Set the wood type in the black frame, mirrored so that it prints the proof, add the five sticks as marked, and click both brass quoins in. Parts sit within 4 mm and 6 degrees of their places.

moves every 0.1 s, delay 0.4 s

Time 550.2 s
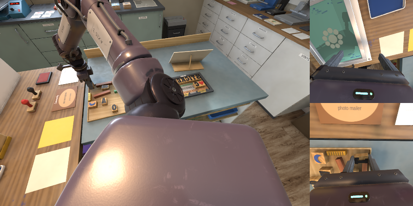C553 R406631381500600500463500593041e462517341 L388598223500600500509500600110e428513161 E415553

R560499501500501499500
R560499501
R560499502500501499500
R560499503500502500500
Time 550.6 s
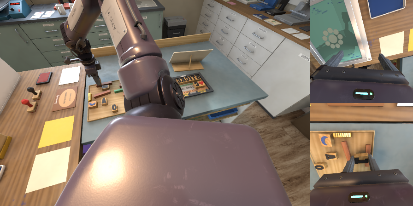C553 R423624381499600500465500594041e478509345 L388598223500600500509500600110e428513162 E415553

R560499504
R560499505
R560499506500501499500
R560499506
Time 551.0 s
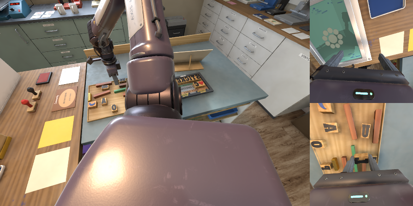C553 R449624382500600500466500594041e496503345 L387599223500600500509500600110e428514162 E415553

R560499507500501500500
R560499506500502500500
R560499504
R560499503
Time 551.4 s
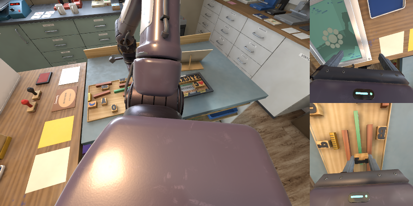C553 R474624385500600500468500595041e507498341 L387598223500600500509500600110e427514162 E415553

R560499500500501499500e504499497
R559499498e504500498
R559499496500501500500e509502499
R559499494
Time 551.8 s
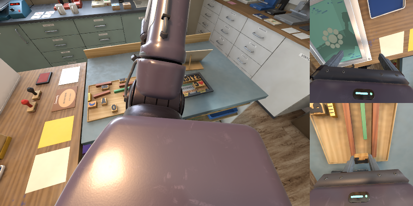C553 R501624387500600500469500595041e514495337 L387599223500600500509500600110e427514162 E415553

R560499492500502500500
R559500491
R555503492
R547507493
